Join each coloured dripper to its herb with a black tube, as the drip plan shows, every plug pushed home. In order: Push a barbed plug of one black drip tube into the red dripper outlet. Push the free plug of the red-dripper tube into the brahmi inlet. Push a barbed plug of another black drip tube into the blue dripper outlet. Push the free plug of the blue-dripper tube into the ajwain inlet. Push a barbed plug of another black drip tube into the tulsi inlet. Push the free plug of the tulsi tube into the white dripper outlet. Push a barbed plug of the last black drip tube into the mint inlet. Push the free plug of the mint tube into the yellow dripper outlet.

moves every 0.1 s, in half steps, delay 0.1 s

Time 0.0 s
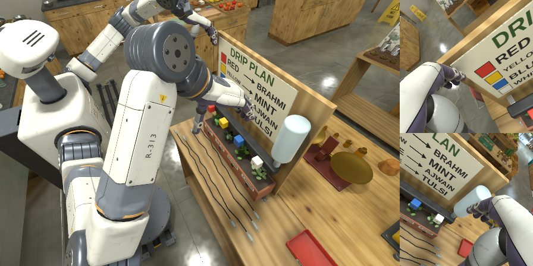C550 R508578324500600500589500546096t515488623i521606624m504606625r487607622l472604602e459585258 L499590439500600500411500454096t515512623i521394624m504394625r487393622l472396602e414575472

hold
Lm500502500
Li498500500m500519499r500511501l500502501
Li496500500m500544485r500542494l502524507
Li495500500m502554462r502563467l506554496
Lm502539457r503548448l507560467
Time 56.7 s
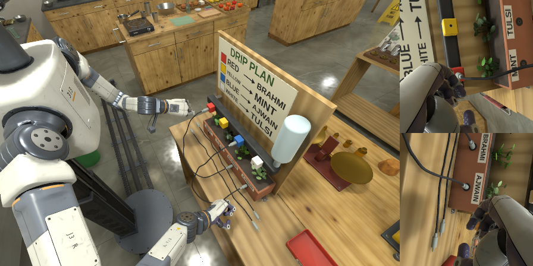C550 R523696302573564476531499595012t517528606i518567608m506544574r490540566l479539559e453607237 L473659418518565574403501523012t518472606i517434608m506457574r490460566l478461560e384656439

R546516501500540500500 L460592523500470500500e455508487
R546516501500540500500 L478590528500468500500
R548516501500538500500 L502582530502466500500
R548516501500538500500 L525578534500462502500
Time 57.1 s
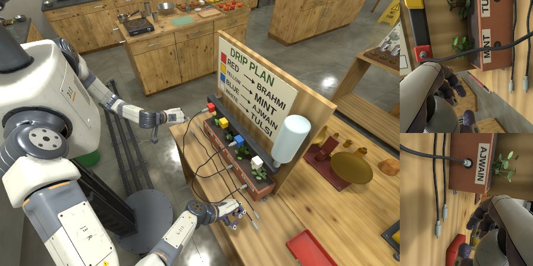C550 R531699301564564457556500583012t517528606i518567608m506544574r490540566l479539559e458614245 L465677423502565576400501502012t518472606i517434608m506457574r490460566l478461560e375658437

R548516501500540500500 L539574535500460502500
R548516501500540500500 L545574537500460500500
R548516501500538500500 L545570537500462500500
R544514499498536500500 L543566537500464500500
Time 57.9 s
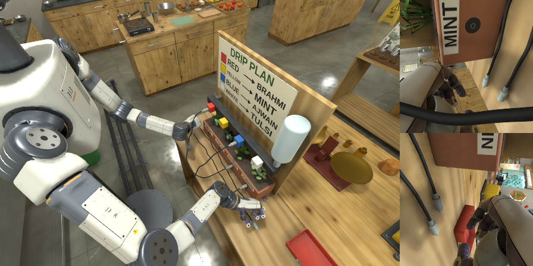C550 R548705299536564433588501548012t517528606i518567608m506544574r490540566l479539559e466627265 L477704436465564568411500455012t518472606i517434608m506457574r490460566l478461560e394658421

L502502502500498500500
hold
hold
R500502500
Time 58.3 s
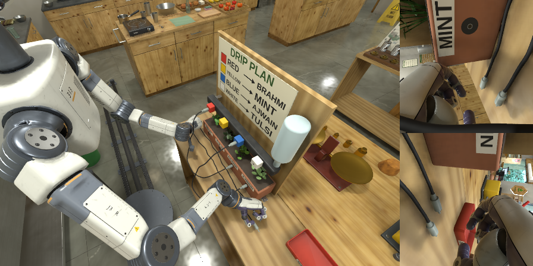C550 R548705299534564431589501545012t517528606i518567608m506544574r490540566l479539559e467627267 L477705437464564568412500453012t518472606i517434608m506457574r490460566l478461560e396658420

hold
hold
R500502500
hold
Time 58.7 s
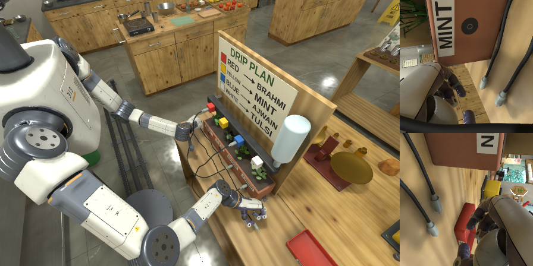C550 R548705299534564431589501545012t517528606i518567608m506544574r490540566l479539559e467627267 L477705437464564568412500453012t518472606i517434608m506457574r490460566l478461560e396658420

hold
hold
R500510500e504498504 L500514500
R500520500 L498530498
R500536500500498498500 L498548498
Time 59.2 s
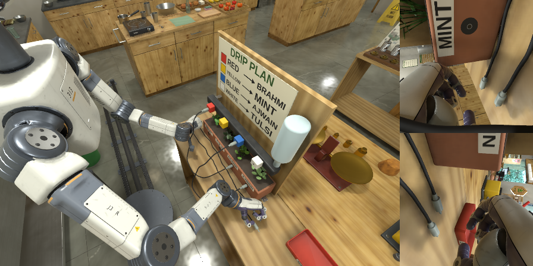C550 R548706299534564431589501545012t517528606i518567608m506544574r490540566l479539559e467627267 L477706437464564568412500453012t518472606i517434608m506457574r490460566l478461560e396658420

R500548500 L500556498
R500550500500498500500 L500552500
R500540500 L500540500
R500528500 L500528500
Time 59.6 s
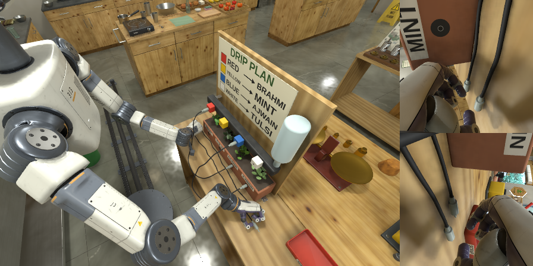C550 R548714299535564432589500546012t517528606i518567608m506544574r490540566l479539559e466631271 L477716437464564568412500453012t518472606i517434608m506457574r490460566l478461560e398658417

R498516500 L502518498
R490506495 L500510500
R481502489
R475500486
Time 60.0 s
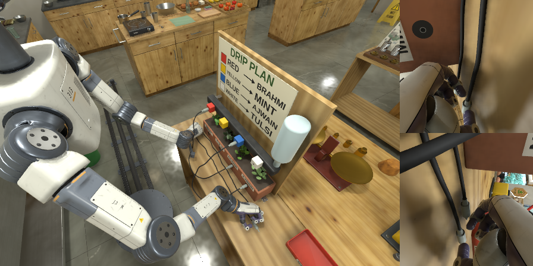C550 R548718299535564432589500546012t517528606i518567608m506544574r490540566l479539559e466633273 L477720437464564568412500453012t518472606i517434608m506457574r490460566l478461560e399657416

R477500488
R485500493
R494502496
R502508500
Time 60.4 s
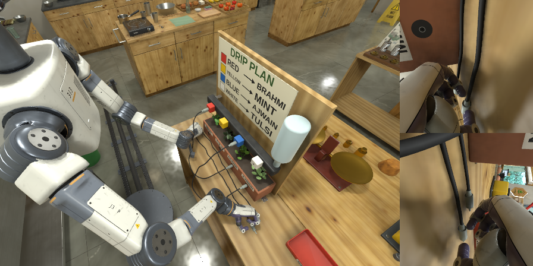C550 R544718297536564432589500546012t517528606i518567608m506544574r490540566l479539559e464633269 L477720437464564568412500453012t518472606i517434608m506457574r490460566l478461560e399657416

R504516502
hold
hold
hold
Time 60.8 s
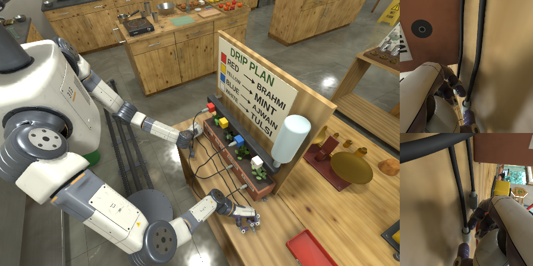C550 R544720297535564432589500546012t517528606i518567608m506544574r490540566l479539559e464634271 L477720437464564568412500453012t518472606i517434608m506457574r490460566l478461560e399657416

hold
hold
hold
R502502500t500505500i500495500 L500500498t500495500i501505500
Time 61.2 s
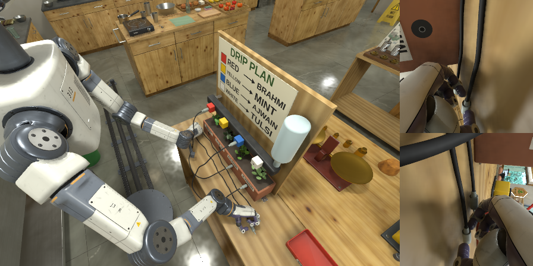C550 R544720297535564432589500546012t517528606i518567608m506544574r490540566l479539559e464634271 L477720437464564568412500453012t518472606i517434608m506457574r490460566l478461560e399657416

R504504498
Ri500495500 L502498498i501505500
Ri501494500 Li500505500
Li500505500
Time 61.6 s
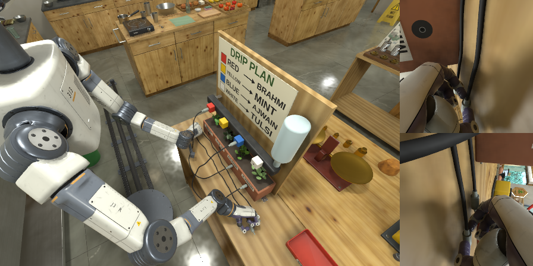C550 R544720297535564432589500546005t517533606i518562608m506544574r490540566l479539559e464634271 L477720437464564568412500453005t518468606i518438608m506457574r490460566l478461560e399657416

Rt500502500 L500500500t500498500i500505500
Rt501504497i501494496m500500499r500500499 Lt500496498i501505497m500500499r500499499l500500499
Rt501511494i502489493m500500497r500500497l500500497 Lt501489494i502510493m500500497r500500497l501500497
Rt501511493i502488492 Lt502484491i503515489m500500497
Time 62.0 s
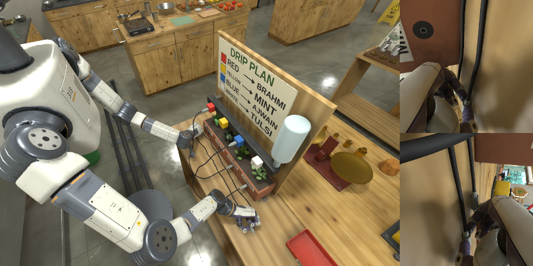C550 R544720297535564432589500546003t517533606i518558608m506544574r490540566l479539559e464634271 L477720437464564568412500453002t518467606i518442609m506457573r490460566l478461560e399657416

Rt501507496i501493496m500500497r500500497l501500497 Lm500500497r500500497l501499497
Rt501506497i501494497m500500497r500500497l501501498 Lt502482490i503517489m500500497r500500497
Rm500500497r500500497l501501498 Lm500500497r500500497l500500498
Rm500500497r500500497l500500498 L500502500m500500497r500500497l500500498
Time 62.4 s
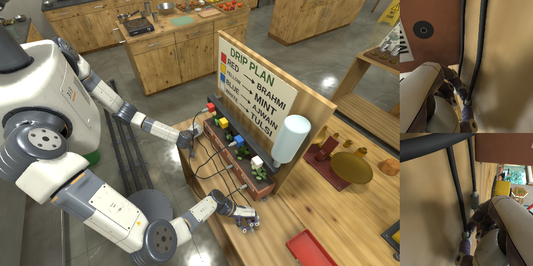C550 R544720297535564432589500546003t518534606i518558608m507544570r490540562l479540555e464634271 L477720437464564568412500453002t518466606i520442608m507457569r490460562l479460556e399657416

R498496500m500500497r500500497l500500498 L500498498
R496490502 L498492496m500500497r500499497l500499498
R492478503500498500500m500500497r500501498l500501498 L495480492500502500500e489502511
R486464505500496500500 L493468488500504500500
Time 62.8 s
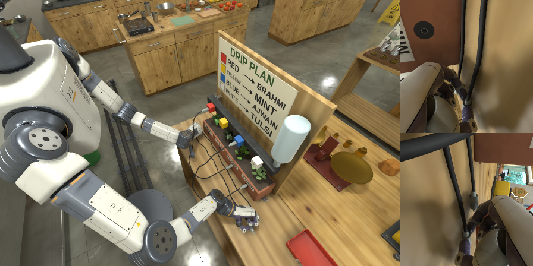C550 R544720297535564432589500546003t518534606i518558608m507544566r490540558l479540553e464634271 L477719436464564568412500453002t517466606i520442609m507457566r490460559l479460554e399658416

R478452504500490500500e501468456 L487464483500508500500m500499498r500499499l500499498
R472446506500482500500m500501499r499501499l500501499 L476470478500514500500
R468444504500474500500t500507496i501493496m500501499 L466478476500520500500
R464444505500466500500t501508495i502491495r500501499 L460484477500526500500i503518488m500499499r499499499
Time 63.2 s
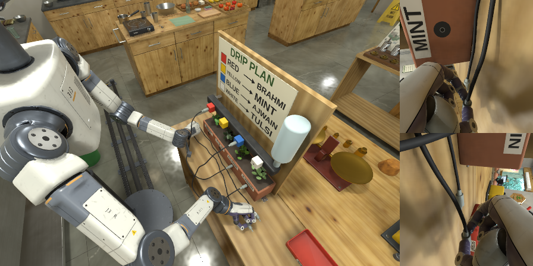C550 R540711298540564434585500552003t518534606i518558608m507544563r490541557l478541551e463628262 L475713433468564569409500458002t517466606i520442609m507456563r490459557l478458551e394659419

R462444505500462500500t501510494i502490494r500502499 L458488477500528500500
R462444505500460500500t501512493i503488493 L456490477500530500500
R464444505500460500500t501514492i503486492 L456490475500530500500
R464446503500460500500t501515491i501485490 L456488477500530500500
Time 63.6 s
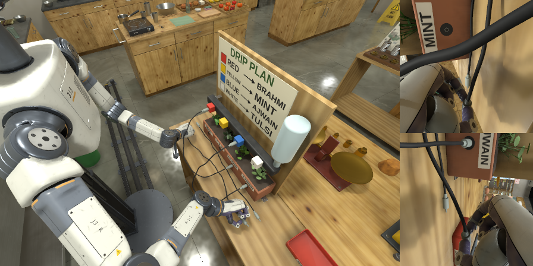C550 R534700300555564446570500572003t518534606i521558608m507545563r490543556l478542551e460618249 L467710429482565574403500476003t518466606i518442609m507455562r490458556l478458551e381661425

R466444504500460500500 L460488475500530500500
R468444506500458502500 L464490473500532500500
R475444512500460502500 L479492461500532500500
R485446517500460500500 L502492448500534500500e493494521
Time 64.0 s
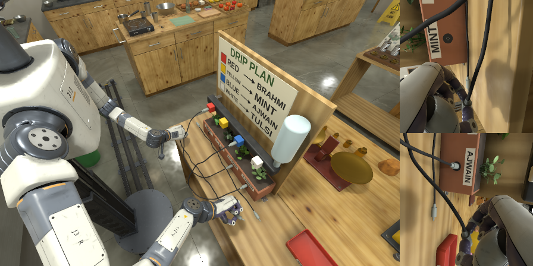C550 R527689301568564463547500588003t518534606i518558608m507545563r490543556l478542551e455606238 L460708423498565576400500497003t518466606i518442609m507455562r490458556l478458551e369660432

R496446526502460500500t502513492i503486492 L525492434500536500500
R506446532502460500500t502514491i503486491 L545494425500538500500
R511448535500460500500t501515490i503485490 L556496416500540500500
R511446535500460500500 L558494414500540500500
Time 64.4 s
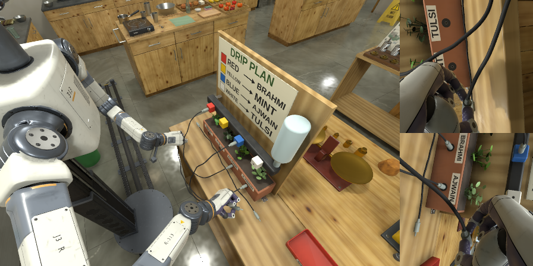C550 R526678307575564483522500598003t518534606i518558608m507545563r490543556l478542551e452597233 L464707411517564575402500521003t518466606i518442609m507455562r490458556l478458551e370659434

R509446535500460502500 L556492416500540500500e550500492
R509448535500460502500 L554494420500540500500
R511454535500462500500 L555496430500538500500
R511462537502466500500 L556500444498538500500
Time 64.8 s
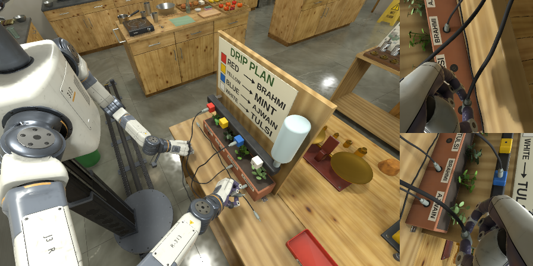C550 R527667315576564504494501600002t517534606i520558608m507545563r490543556l478542551e453591233 L476705394536564568412500547003t518466606i518442609m507455562r490458556l478458551e380659431

R509470539502468500500t502511493i501487492 L559502462498540500500
R507480544500472500500t502507496i500492495m500500499r500501499 L561506484498542500500
R507490546500474500500t501505497i499493496 L562510503498542500500
R505496548500476502500 L561514516498540500500
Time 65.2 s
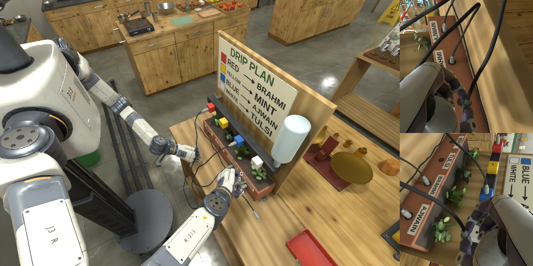C550 R529661323574564521473500596003t518534606i520558608m507545563r490543556l478542551e459584236 L488706385553564556427500569003t518466606i518442609m507455562r490458556l478458551e390657433

R507498546500476502500 L561514518498538500500
R511498543498478502500 L557512518498534502500
R519500537498482504500 L551510518498528504500e561456538
R528500530496488506500 L543506519496520504500e556458530
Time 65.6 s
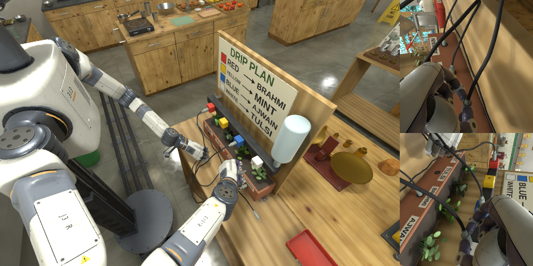C550 R530660333569565533457500590003t518534606i518558608m507545562r490544555l478542551e467583242 L500708387565564540447500585003t518466606i518442609m507455562r490458556l478458551e400651442

R530502522496492506500 L536504519496512506500e546466523
R525502514 L525502514496506506500
R515502507498498502500 L515500509
R506498504 L504500504498502502500
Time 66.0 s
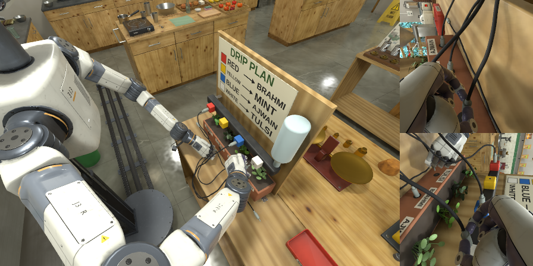C550 R536661338564568536451500587003t518534606i518558608m507545562r490544555l478542551e473582249 L508710390566567532456500590003t518466606i518442609m507455562r490458556l478458551e409644446

hold
R500500500 L500500500
hold
R502500500500500502500
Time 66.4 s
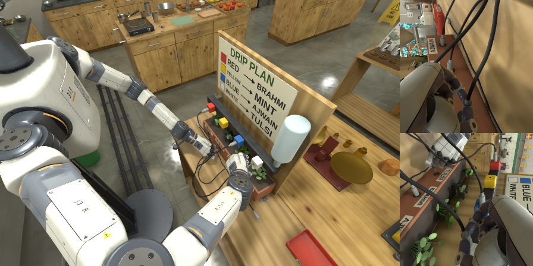C550 R536661338564568536451500587003t518534606i518558608m507545562r490544555l478542551e474582250 L508710391566568531457501590003t518466606i518442609m507455562r490458556l478458551e410643447

R502500502498498506500
R506500502495498510500
R508500501493498515500
R510498501491500517500
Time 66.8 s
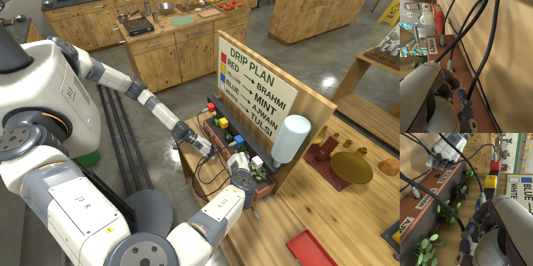C550 R537661338560572535450500587003t518534606i518558608m507545562r490544555l478542551e476580251 L508710390566568531457501590003t518466606i518442609m507455562r490458556l478458551e410643447

R508500501493500513500
hold
hold
hold
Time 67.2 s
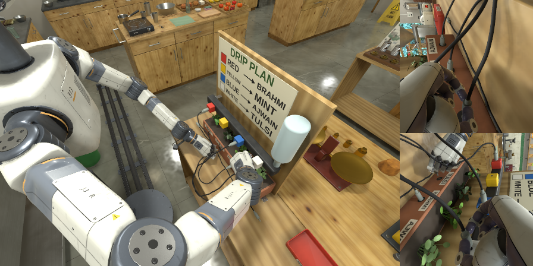C550 R538661338555577532450499587003t518534606i518558608m507545562r490544555l478542551e478577255 L508710391566568531457501590003t518466606i518442609m507455562r490458556l478458551e410643447

hold
hold
R500498502
hold
hold
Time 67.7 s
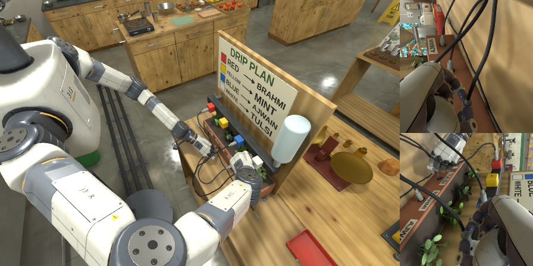C550 R538661338555577532450500587003t518534606i518558608m507545562r490544555l478542551e479577255 L508710390566568531457501590003t518466606i518442609m507455562r490458556l478458551e410643447

hold
R506500502 L506496502
R512500505 L510494503
R514500505 L510496503
R512500505 L506500504
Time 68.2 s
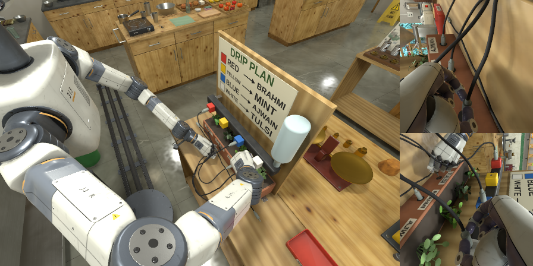C550 R539661339555577532450500587003t518534606i518558608m507545562r490544555l478542551e479577256 L509709391566568531457501590003t518466606i518442609m507455562r490458556l478458551e411643447

Rt500507496m500500501r500499500 L508500503
Rt500508495i502491496 L512500505
Rt500510494i502490495 L515500507
Rt500512493i503488493 L511502507
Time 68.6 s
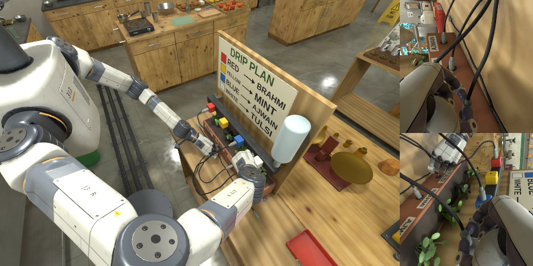C550 R540661339555577532450500587003t519534606i518558608m507545563r490543555l478542551e480577257 L511709391566568531457501590003t518466606i518442609m507455562r490458556l478458551e412642447

Rt500513492i503486492 L506502506
Rt500515491i501485490 Lt501488493i502511494r500499499
Ri500485491 Lt499501503i499501503m500502512r500502510l501503509
Lt499499503i500501503
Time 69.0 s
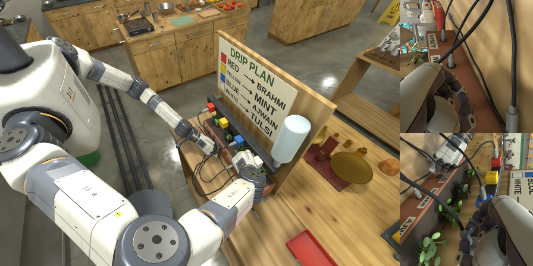C550 R540661339555577532450499587003t519534606i518558608m507545563r490543555l478542551e480577257 L512709392566568531457501590000t518460604i520449605m507455562r490458556l478458551e413642447

Lt499497502i500503501
R502500500 Lt500495500r500500502
Lt501494499
Lt501494499
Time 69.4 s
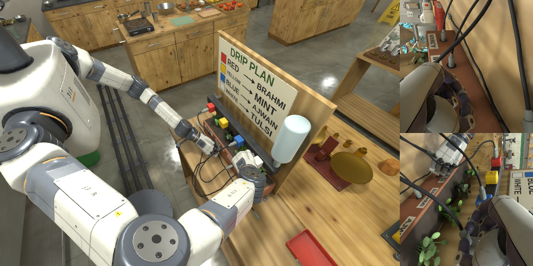C550 R540661339555577532450500587003t519534606i519558608m507545563r490543555l478542551e480577257 L512709392566568531457501590000t517460608i519449609m507457574r490460566l479461560e413642447

Lt501493499
Lt501493495i501507495m500500499r500500499l500499499
Lt502486490i503513490m500500497r500500497l500500498
Lt504481485i505519485m500500497l501500497
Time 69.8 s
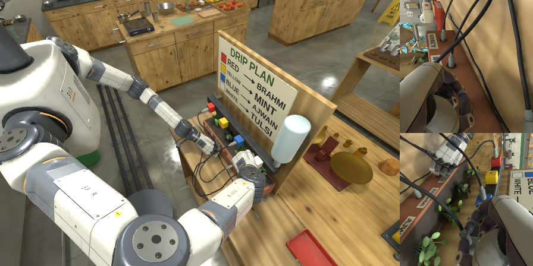C550 R540661339555577532450500587003t519534606i519558608m507545563r490543555l478542551e480577257 L512709392566568531457501590000t517458608i519448609m507457573r490460565l479461559e413642447

Lm500500497r500500497l501500497
Li504518486m500500497r500500497
Lm500500497r500500497l501500498
Lm500500497r500500497l500500498
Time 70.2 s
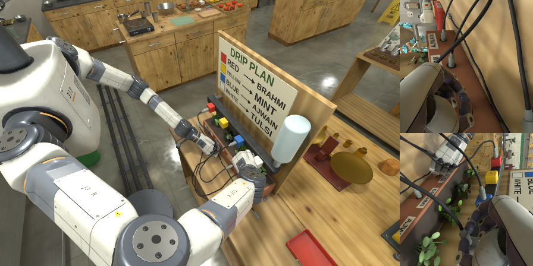C550 R540661339555577532450500587003t519534606i519558608m507545563r490543555l478542551e480577257 L512709392566568531457501590000t517458607i519449608m507457569r490460561l479461556e413642447

Li504518486m500500497r500499497l500500498
Lm500500497r500499497l500499498
Lm500500497l500499498
Lm500499498r500499498
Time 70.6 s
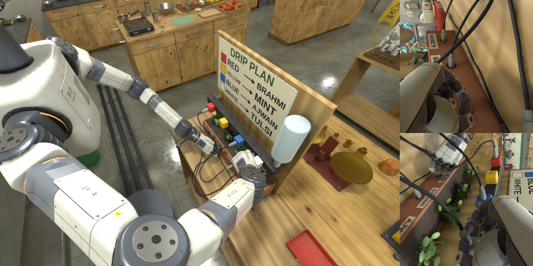C550 R540661339555577532450500587003t519534606i519558608m507545563r490543555l478542551e480577257 L512709392566568531457501590000t517458607i519449608m507457565r490459558l479460553e413642447

Lm500499498l500499499
Lm500499499r500499499l500499499
Lr500499499l500499499
Lr500498499l500499499
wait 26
Rt499514491i502485489
hold
hold
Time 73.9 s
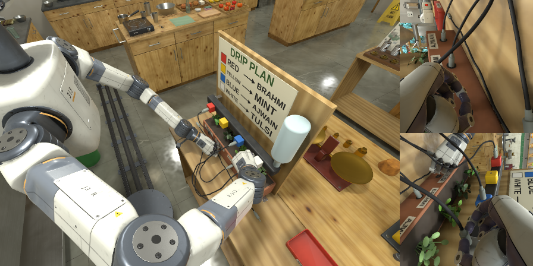C550 R540661339555577532450500587003t519534606i519558608m507545563r490543555l478542551e480577257 L512709392566568531457501590000t517458607i519449608m507455563r490457556l478458551e413642447

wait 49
R504500504
R508500505
hold
hold
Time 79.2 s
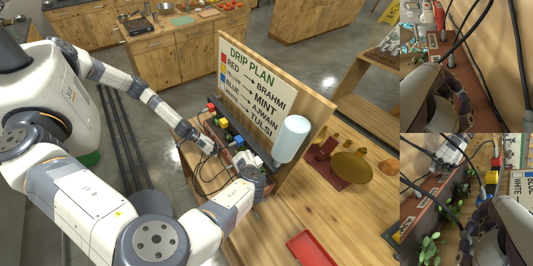C550 R540661339555577532450499587003t519534606i519558608m507545563r490543555l478542551e480577257 L512709392566568531457501590000t517458607i519449608m507455563r490457556l478458551e413642447

hold
hold
hold
R506500504
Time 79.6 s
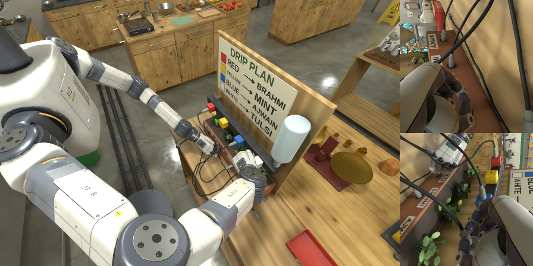C550 R541661339555577532450499587003t519534606i519558608m507545563r490543555l478542551e480577257 L512709392566568531457501590000t517458607i519449608m507455563r490457556l478458551e413642447

Rt500519489i504480486
Rt501524484i505476481
R508500505t501524483i505476480
R508500503t502527481i507473479
R510500503
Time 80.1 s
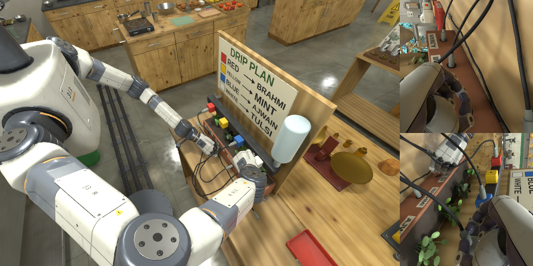C550 R541661340555577532450500587003t519534606i518558608m507545563r490543555l478542551e480578257 L512709392566568531457501590000t517458607i519449608m507455563r490457556l478458551e413642447

R512500505
R514500505
R517500507
R519500507
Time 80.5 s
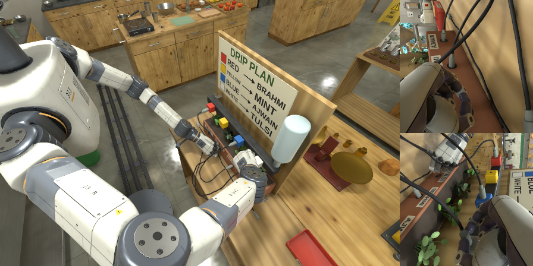C550 R541661340555577532450499587002t519535606i518559608m507545563r490543555l478542551e480578258 L512709392566568531457501590000t517458607i519449608m507455563r490457556l478458551e413642447

R521498507
R523498508
R525498508
R527500508
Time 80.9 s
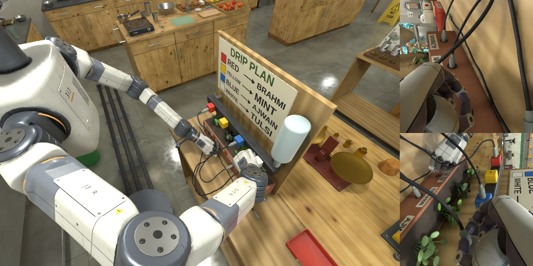C550 R542661340555577532450499586002t520535606i518559608m507545563r490543555l478542551e481578259 L512709392566568531457501590000t517458607i519449608m507455563r490457556l478458551e413642447

R527500508
R525502508
R523502506
R525502508t501527480
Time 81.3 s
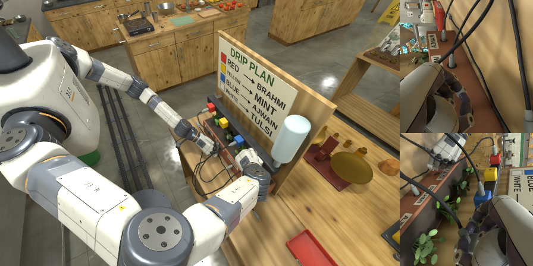C550 R543660341555577533450499586002t521535606i518559608m507545563r490543555l478542551e482578260 L512709392566568531457501590000t517458607i519449608m507455563r490457556l478458551e413642447

hold
hold
R514504505
R506504504
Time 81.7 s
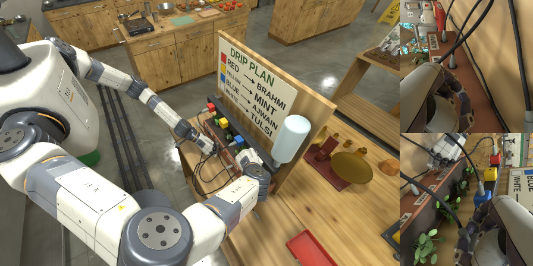C550 R543660341555577533450499586002t522535606i518559608m507545563r490543555l478542551e482578260 L511708392566568531457501590000t517458607i519449608m507455563r490457556l478458551e413642447

R506504502
hold
hold
R506504504
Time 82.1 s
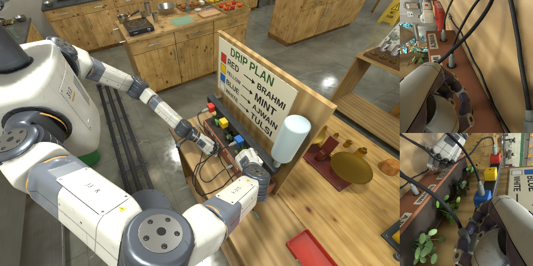C550 R543660341555577532450499587002t522535606i518559608m507545563r490543555l478542551e481578259 L512709392566568531457501590000t517458607i519449608m507455563r490457556l478458551e413642447

hold
hold
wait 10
L494502500t504482487i504517487
L484502499500498500500t502490492i502509492m500500503r499501502l501501502
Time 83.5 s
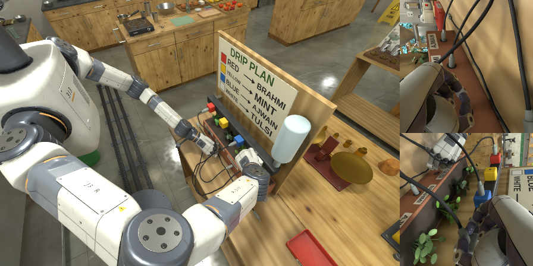C550 R543660341555577532450500587002t522535606i518559608m507545563r490543555l478542551e481578259 L512709392566568531457501590000t517458607i519449608m507455563r490457556l478458551e413642447

L474504502500492500500t501503497i500495497m500501504r500502506l501501503
L470504504500486500500t500513500i498486499m499501506r500504507l501502507
L473504508502474500500t500514502i498486501m499500506r500502507l500501504
L477506512502466500500m500500506
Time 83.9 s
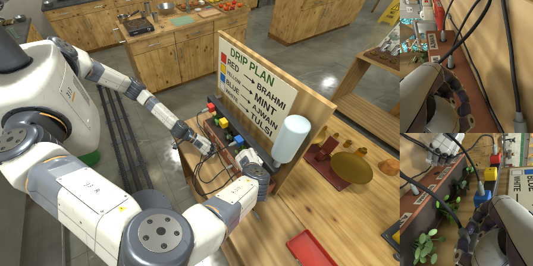C550 R543660341555577532450499587002t522535606i518559608m507545563r490543555l478542551e481578259 L507709393565568534453501588000t517462605i519443606m507456567r490459561l479460555e408645447

L481506513502460498500t500504500m500500505r500500502l500500502
L483506517504458498500m500500502r500500501
L483506515504456498500m500500501
L485506517504456498500l500500501
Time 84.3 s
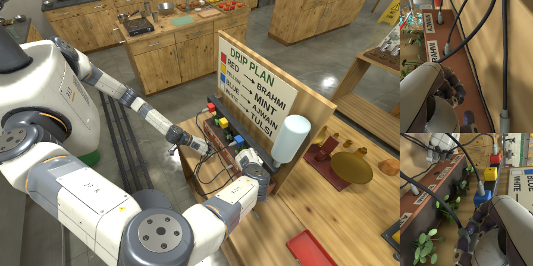C550 R543660341555577532450499587002t522535607i518559608m507545563r490543555l478542551e481578259 L502710396555567550432500573012t517472607i517434608m506456574r490460565l478460558e399652439

L485508515502456498500e488518451
L485508517502458500500
L487506517504460500500l501501501
L487506515504462500500
